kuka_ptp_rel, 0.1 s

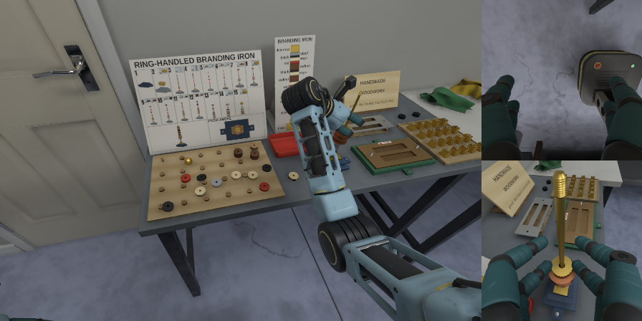R joints 40 5 -5 89 -51 -105 144, 567 -415 945, 19 -82 -54, -98 -22 -1, 32, tips 19 -24 131, 19 24 131, -19 20 132, -19 -20 132. L joints 85 114 -105 144 -105 76 -59, 251 370 788, 0 0 -100, 0 -100 0, 112, tips 19 66 131, 19 -66 131, -19 -66 131, -19 66 131. Torso joints 599. Base. Head -12 45. Camera 133 -16 1302, 69 -15 -71, -21 -98 0

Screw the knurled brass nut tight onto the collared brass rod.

R: PTP_REL {A1 2.75, A2 -2.11, A3 3.00, A4 -4.93, A5 -4.02, A6 -0.26, A7 2.70}
R: GRIP(32.5)
L: PTP_REL {A1 0.06, A2 0.12, A3 0.14, A4 0.11, A5 0.12, A6 0.15, A7 -0.03}
SET_torso({t1 -0.8})
